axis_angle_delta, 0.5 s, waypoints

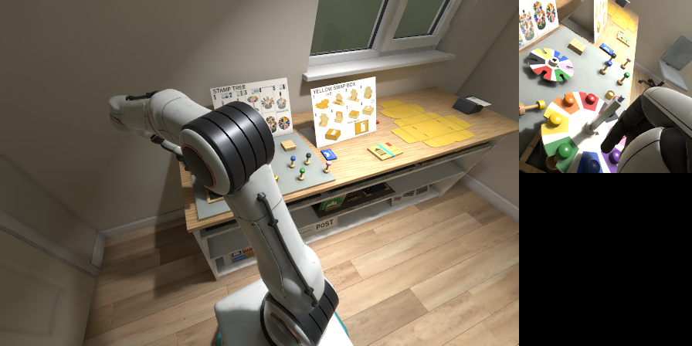R 586 84 159, 2 0 -100, -22 -98 -1, 23, tips 21 36 177, 21 99 178, 9 62 103, -14 57 93, -31 56 83. Camera 14 121 688, 62 -31 -72, -44 -90 0

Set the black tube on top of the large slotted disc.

position: 4.9 2.7 0.8; rotation: 0.00 -0.46 0.89 12.8; gripper: 2.4; thumb: 0.0 0.0 0.0; index: 0.0 -0.1 0.0; middle: 0.0 0.0 0.2; ring: 0.0 0.0 0.1; little: 0.1 -0.1 0.1
